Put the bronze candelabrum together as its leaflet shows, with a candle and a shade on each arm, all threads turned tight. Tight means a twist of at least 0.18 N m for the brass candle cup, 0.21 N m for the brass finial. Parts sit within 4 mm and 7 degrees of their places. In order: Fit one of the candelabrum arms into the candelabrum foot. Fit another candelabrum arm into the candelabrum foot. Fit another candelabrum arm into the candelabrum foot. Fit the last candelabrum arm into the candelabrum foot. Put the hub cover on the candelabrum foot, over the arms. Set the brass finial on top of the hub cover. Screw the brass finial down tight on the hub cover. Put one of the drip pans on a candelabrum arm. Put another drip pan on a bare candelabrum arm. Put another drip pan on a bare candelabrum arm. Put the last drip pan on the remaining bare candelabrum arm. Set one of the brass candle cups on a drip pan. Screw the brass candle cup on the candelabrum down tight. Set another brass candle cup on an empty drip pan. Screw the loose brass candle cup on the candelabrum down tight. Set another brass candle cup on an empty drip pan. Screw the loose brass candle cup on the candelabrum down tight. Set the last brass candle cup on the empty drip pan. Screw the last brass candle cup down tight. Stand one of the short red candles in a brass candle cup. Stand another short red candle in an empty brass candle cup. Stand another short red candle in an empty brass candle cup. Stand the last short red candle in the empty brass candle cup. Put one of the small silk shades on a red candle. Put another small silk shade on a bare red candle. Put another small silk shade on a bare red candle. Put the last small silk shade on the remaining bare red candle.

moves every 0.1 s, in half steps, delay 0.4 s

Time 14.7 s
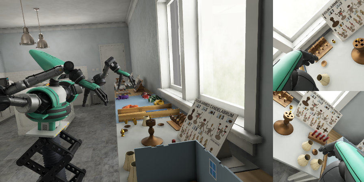C509 R442550473500600500600500504096t515488623i521606624m504606625r487607622l472604602e346528433 L478544576500600500400500497096t515512623i521394624m504394625r487393622l472396602e415533643

hold
B500499502
B501497507
B502494514
B503491522
B504488529
B505484537
B505481543
B506479550
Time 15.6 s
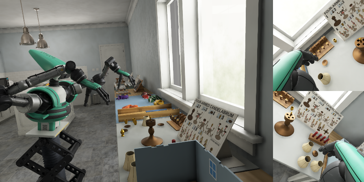C509 R445550475500600500600500507096t515488623i521606624m504606625r487607622l472604602e352528431 L477544579500600500400500493096t515512623i521394624m504394625r487393622l472396602e412533643

B507477556
B509475562
B510473566
B510470571
B510468575
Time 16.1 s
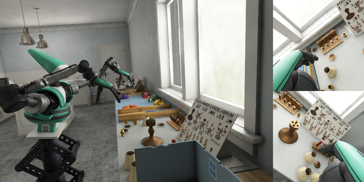C509 R461550484500600500597500523096t515488623i521606624m504606625r487607622l472604602e376528426 L476544592500600500403500477096t515512623i521394624m504394625r487393622l472396602e401533645

B511467579
B512466582
R501500502 B513465585
B513464587
B513464588
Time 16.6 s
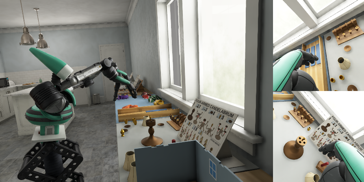C509 R483550503500600500588500548096t515488623i521606624m504606625r487607622l472604602e415528425 L469544612500600500412500453096t515512623i521394624m504394625r487393622l472396602e383533643

B513464588
B513464588
B513464587
B513464586
B513465584
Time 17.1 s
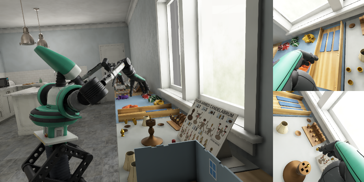C509 R501550533500600500569500573096t515488623i521606624m504606625r487607622l472604602e461528438 L454544632500600500431500428096t515512623i521394624m504394625r487393622l472396602e363533636

B512467581
B511468578
B510469574
L497498499 B510471570
B509474564
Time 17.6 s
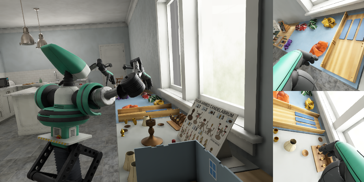C509 R509550567500600500543500590096t515488623i521606624m504606625r487607622l472604602e500528464 L435544647500600500456500410096t515512623i521394624m504394625r487393622l472396602e346533623

B508476559
B507478554
B506480548
B505483541
B504485533
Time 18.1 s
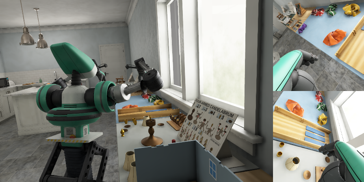C509 R508550595500600500520500598096t515488623i521606624m504606625r487607622l472604602e524528493 L416544654500600500479500402096t515512623i521394624m504394625r487393622l472396602e336533609

B504488526
B503492519
B501496512
hold
hold
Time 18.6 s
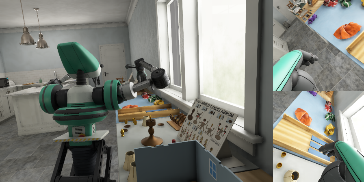C509 R504550610500600500506500600096t515488623i521606624m504606625r487607622l472604602e535528511 L405544656500600500493500400096t515512623i521394624m504394625r487393622l472396602e332533600

hold
hold
hold
hold
hold
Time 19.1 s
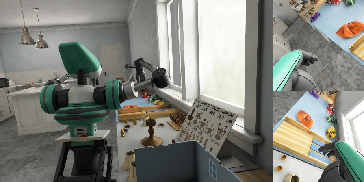C509 R503549612500600500504500600096t515488623i521606624m504606625r487607622l472604602e536528514 L403544656500600500495500400096t515512623i521394624m504394625r487393622l472396602e332533598

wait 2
Ri501500500r500489501l500498501
Ri502500500m501500500r500458494l502476507
Ri502500500m502500500r502437467l506446496
Rm502500500r503451448l507440468
Rr502479458l505464455
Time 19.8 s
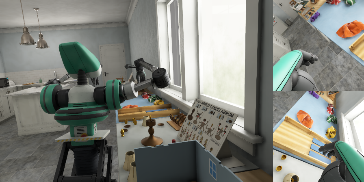C509 R503550612500600500504500600096t515488623i521606624m504606625r487606622l472604602e536528514 L403544656500600500495500400096t515512623i521394624m504394625r487393622l472396602e332533598

Rl501490466
Rl500501485
Ri500498501r500501495
R510506501t500502501i500497501m500499500l501501497 L489500495
R524518501501498502500t500507502i500494502m500496501l501500497 L472500487500502500500
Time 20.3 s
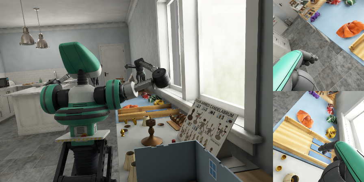C509 R503550612500600500504500600096t515488623i523606624m506606625r490539572l479538569e536528514 L403544656500600500495500400096t515512623i521394624m504394625r487393622l472396602e332533598

R539530501501496502500t500504501i500497500m500495500l500500499 L450502478500504500500
R546536501499496503500t500505501m500499500 L431502468500506500500
R552540502499496503500t500512502i500496501m500496500r500500498l500500499 L415502462500508500500
R552540502499496503500t500503500i501501499m500496500r500500501l501500500 L406504459500510500500
R553540504501496502500t500501499i501503498r500500501l500500501 L400504458498510501500
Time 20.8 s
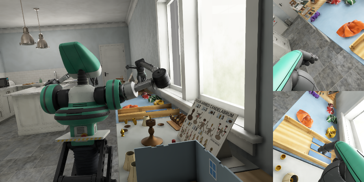C509 R506552613499600501503499600096t515492624i523601626m506604626r490540566l479539559e535528511 L399544654500600500495500400096t515512623i521394624m504394625r487393622l472396602e326535596

R553540504501496502500t500499499i501504498m500496500r500500501l500500501 L399502456498508501500e418516434
R554540503500496500500t500502500i500498498m500496500 L401502455497508499500e418514422
R553540501499496503500t500503500i500497498m500496500 L401504455499508498500
R552542502499496503500t500504500m500496500 L399504456498510501500
R553540504499496503500m500495500 L399502456498510501500
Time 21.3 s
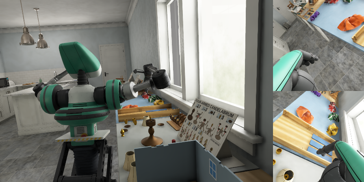C509 R519563614497600501499499600083t515498625i523595627m506598626r490540566l479539560e534529507 L376545644500600501487501401096t515512623i521394624m504394625r487393622l472396602e305540583

R553540504501496502500t500504500i500496500m500495500 L399504456498508501500
R553540504501496502500m500495500 L399504456500508500500
R553542501500496500500t500503500i500495500m500495500 L401504455500508500500
R553542501498496501500t500503500i500496500m500495500 L401502455500508500500
R553540504499496503500t500503500i500496500m500495500 L402504457498508501500
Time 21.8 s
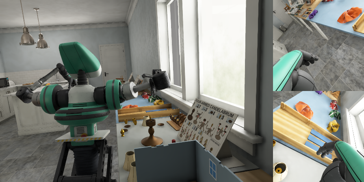C509 R533573615494600500495500600074t515503625i523592625m506591626r490540566l478539560e535531507 L350546632500600500479500402096t515512623i521394624m504394625r487393622l472396602e289544560

R553540504499496503500t500503500i500496500m500496500 L404502460498508501500
R553540504501496502500t500504500i500496500m500495500 L415504465500508500500
R554540503501496502500t500504500i500495500 L430502470499506498500
R553540504499496503500t500504500i500495500m500495500 L450502478500504500500
R553542504498496501500t500504500i500495500 L470500486e501506483
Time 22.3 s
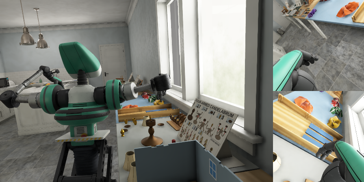C509 R547584616492600499492500600061t515507625i523584626m506583626r490540566l478539560e537536511 L325548620500600500472500404096t515512623i521394624m504394625r487393622l472396602e283545533

R553542504498496501500t500504500i500495500m500495500 L487500494498502501500
R553542504499496503500t500505500i500496500
R553542504499496503500i500495500m501495500
R553540504501496502500t500504500
R550538503500496500500t500505500i500496500m500496500
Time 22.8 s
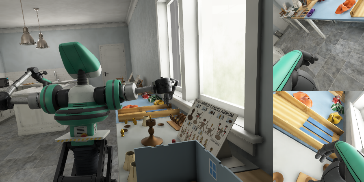C509 R561595617490599499488500599048t515513625i523577626m506577626r490540566l478539560e539541518 L311548614500600501468501405096t515512623i521394624m504394625r487393622l472396602e283545524

R546534501498496501500t500505500i500497500m500497500
R534526501t500505500i500497500m500497500
R523516502501498502500t499505500
R516516502t500507499i500496499m500496499r500500499l500500499
R517526501t501511497i500494498m500494498r500500497l501500497
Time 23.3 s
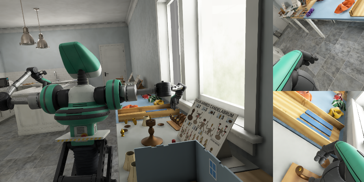C509 R574606618487599498484500599035t515520625i523570626m506570626r490540566l478539560e540550529 L311548614500600500467500406096t515512623i521394624m504394625r487393622l472396602e283545524

R514532500t500501500i501500500m500501500r500501500l501500500
R507532500t499497501i500503501m500503501r500500501l500500501 L500500500
R503522501i500503501m500503501
R500510500
Rt500499500
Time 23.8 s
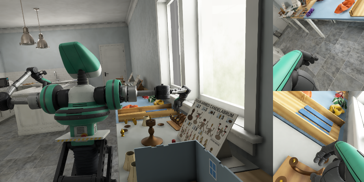C509 R580612618486599498483499598018t516531623i523564624m507564624r490540564l479539558e539554535 L311548614500600500467500406096t515512623i521394624m504394625r487393622l472396602e283545524

hold
hold
R500508500
R497522499501498497500
R496532501
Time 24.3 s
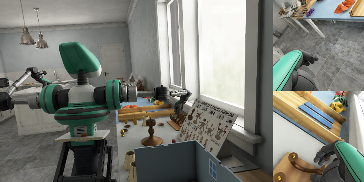C509 R580616618486599498483500598026t515526624i524567625m507567625r490540566l478539559e539555536 L311548614500600500467500406096t515512623i521394624m504394625r487393622l472396602e283545524

R497530499
R500524500
R500520500
R500514500
hold
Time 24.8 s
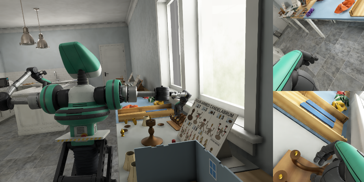C509 R580621618488599498482500598026t515526624i524567625m507567625r490540566l478539559e539557536 L311548614500600500467500406096t515512623i521394624m504394625r487393622l472396602e283545524

hold
Rt500504500i500497500m500496500
Rt500505500i500495500m500495500
Rt500505500i500495500m500495500
Rt500505500i500495500m500495500
Rt500504500i500495500m500495500
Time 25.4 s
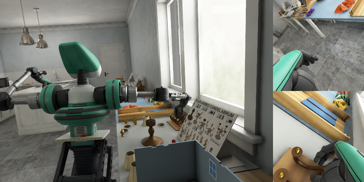C509 R580624618488599498482499598026t515526624i524567625m507567625r490540566l478539559e538558537 L310548614500600500467500406096t515512623i521394624m504394625r487393622l472396602e283545524

Rt500505500i500495500m500494500
Rt500505500i500495500m500494500
Rt500505500m500494500
Rt500502499i500498499m500499499
Rt500506498i499496498m499498498r500500499l501500499
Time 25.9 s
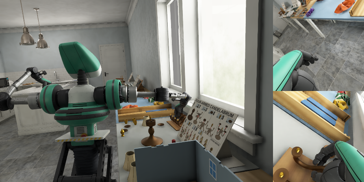C509 R580624618488599498482500598010t515534624i524559626m507559626r490540566l478539559e538558537 L311548614500600500467500406096t515512623i521394624m504394625r487393622l472396602e283545524

Rt500507497r500500497l501500497
Rm500497499
Rr500500497l501500497
Ri499495499r500500497
hold
Rt501508498i499494498m500497498r500501498l500501499
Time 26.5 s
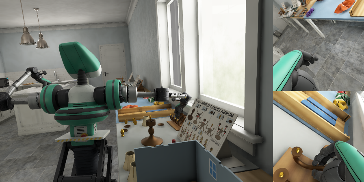C509 R580624618488599498482500598005t515536624i524557625m506555625r490540564l479539557e538558537 L311548614500600500467500406096t515512623i521394624m504394625r487393622l472396602e283545524

R500498500t501511497i499493498m499496498r500501498l500501498
R500496500r500501497
R500492500501498502500l500501498
R500488500501498504500r500501498l500501498
R498482501499500506500i498493497
R498480501499502506500
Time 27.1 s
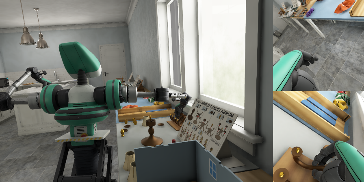C509 R580624618487599498482500598004t515537624i524557626m506554625r490541560l479540554e538558537 L311548614500600500467500406096t515512623i521394624m504394625r487393622l472396602e283545524

R498478501499500506500r499501499l500501499
R499476498
R500466500499500503500
R502454499
R500434500
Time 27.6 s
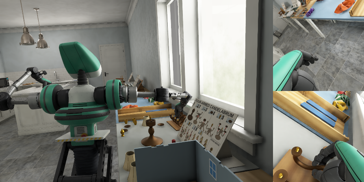C509 R580621618484599498482499598003t515537624i524556625m506554625r490542557l479541552e538558538 L311548614500600500467500406096t515512623i521394624m504394625r487393622l472396602e283545524

R499418498
R499402498
R498396501
R498392501
R498394501
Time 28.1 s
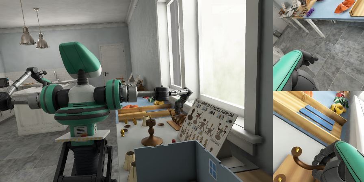C509 R580609618482598497481499598003t515537624i524556625m506554625r490542556l478542551e539554536 L311548614500600500467500406096t515512623i521394624m504394625r487393622l472396602e283545524

R500394500
R498394501
R498396501
R498404501
R498420501
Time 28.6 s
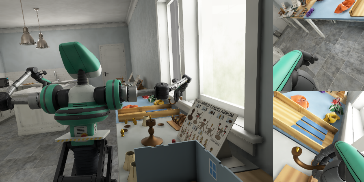C509 R580582618482598497482499598003t515537624i524556625m506554625r490542556l478542551e538550539 L311548614500600500467500406096t515512623i521394624m504394625r487393622l472396602e283545524

R497438499
R497460499
R498476501
hold
hold
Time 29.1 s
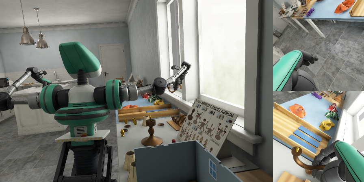C509 R580558618482598498482499598003t515537624i524556625m506554625r490542556l478542551e535542550 L311548614500600500467500406096t515512623i521394624m504394625r487393622l472396602e283545524

hold
hold
B500500499
R499498498 B500502494
B501505485
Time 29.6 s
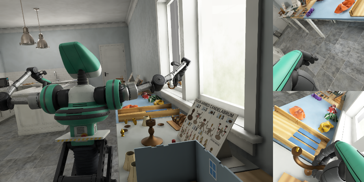C509 R580554619482598497481499598003t515537624i524556625m506554625r490542556l478542551e534539552 L311548614500600500467500406096t515512623i521394624m504394625r487393622l472396602e283545524

B501508473
B502511463
B502514453
B503516445
B503518437
B504521430
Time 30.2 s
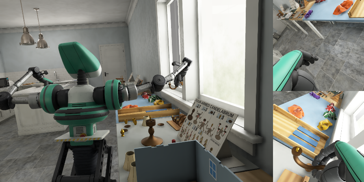C509 R583554609482598498487500599003t515537624i524556625m506554625r490542556l478542551e534539544 L314548620500600500462500407096t515512623i521394624m504394625r487393622l472396602e281545533

B504523424
B505523420
B505524418
B505524417
B505524417
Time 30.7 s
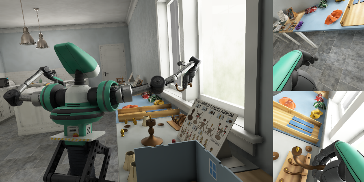C509 R591554572482598502509499600003t515537624i524556625m506554625r490542556l478542551e527539517 L331548641500600500443500418096t515512623i521394624m504394625r487393622l472396602e279545566

B505524418
B505523421
B504521426
B504520433
B503518440
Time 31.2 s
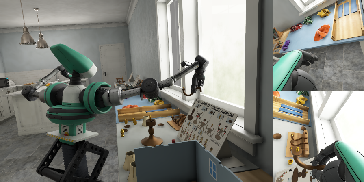C509 R587554521484598507538499593003t515537624i524556625m506554625r490542556l478542551e511539487 L359548663500600500421500438096t515512623i521394624m504394625r487393622l472396602e288545606

B503515448
B502512457
B501510467
B501507477
Rt501511496i498492497r500501499 B501504488
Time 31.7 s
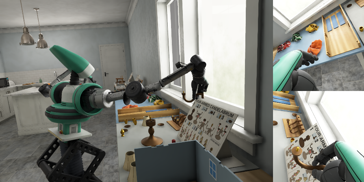C509 R573554480486598511559499580003t515537624i524556625m506554625r490542556l478542551e492539467 L387548674500600500408500460096t515512623i521394624m504394625r487393622l472396602e304545635

B500502493
B500502490
B501504479
B501506468
B501509458
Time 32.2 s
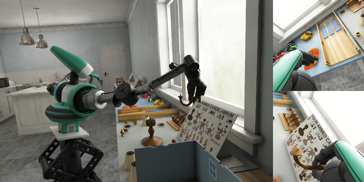C509 R566554466487598512566499575003t515537624i524556625m506554625r490543556l478542551e485539462 L398548677500600500405500468096t515512623i521394624m504394625r487393622l472396602e310545644

B502511449
B502512441
B503513433
B503515427
B503516422
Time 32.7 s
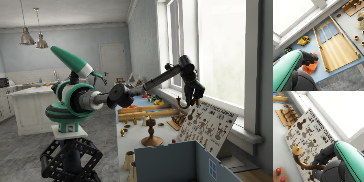C509 R556554450488598514574499567003t515537624i524556625m506554625r490543556l478542551e474539453 L411548677500600500402500478096t515512623i521394624m504394625r487393622l472396602e322545655

B503516419
B504517417
B504517416
B503517417
B503516420
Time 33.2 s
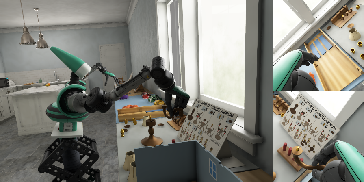C509 R526554415492598516589499546003t515537624i524556625m506554625r490543556l478542551e446539438 L443548671500600500400500504096t515512623i521394624m504394625r487393622l472396602e353545673

B503516424
B503514429
B503513436
B502511443
B502510452
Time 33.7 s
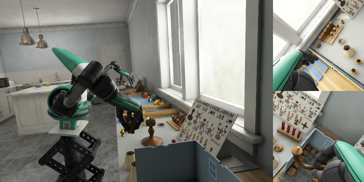C509 R481554386497598518598499518003t515537624i524556625m506554625r490543556l478542551e412539432 L477548655500600500406500533096t515512623i521394624m504394625r487393622l472396602e391545683

B501508461
B501506472
B500503483
hold
hold
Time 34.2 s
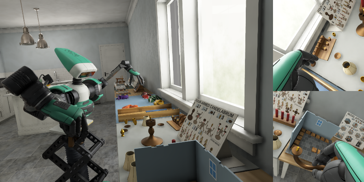C509 R445554374501598518600499497003t515537624i524556625m506554625r490543556l478542551e388539433 L498548638500600500415500552096t515512623i521394624m504394625r487393622l472396602e417545684

hold
hold
R502498503
R511498517500504500500
R520498535500508500500
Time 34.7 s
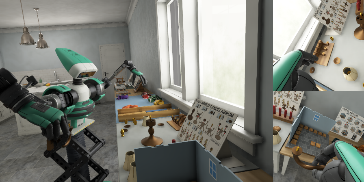C509 R438554372502598518600499493003t515537624i524556625m506554625r490543556l478542551e385539433 L501548634500600500417500555096t515512623i521394624m504394625r487393622l472396602e421545683

R531500558500514500500
R542500578501516497500t500511497m501497499
R553500595502518496500
R557500601503520498500
R561502604503522498500
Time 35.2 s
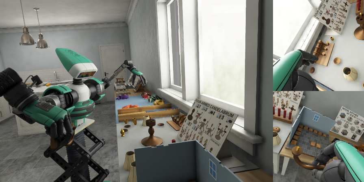C509 R441554377502598517599500489003t515537624i524556625m506554625r490543556l478542551e376546432 L501548634500600500417500555096t515512623i521394624m504394625r487393622l472396602e421545683

R561504604503522498500
R560504602502522496500
R559502600502522496500
R557500601501522497500
R560500602502522499500
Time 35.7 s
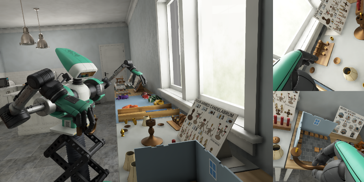C509 R455555402506598518596499472003t515537625i524556625m507554625r490543556l478542551e362546434 L501548634500600500417500555096t515512623i521394624m504394625r487393622l472396602e421545683

R559502600502522499500
R559502600502520496500e562512493
R559502600502520496500e569510495
R559500600501522497500
R558502603502522499500
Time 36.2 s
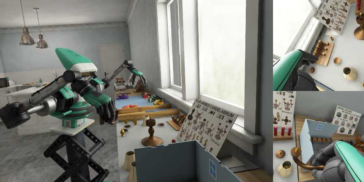C509 R470556428511598517589498454003t515537625i524556625m507554625r490543556l478542551e368549433 L501548634500600500417500555096t515512623i521394624m504394625r487393622l472396602e421545683

R558502603502522499500
R559504600501522497500
R559502600501522497500
R557506601501524497500
R557508601501528497500e609492553
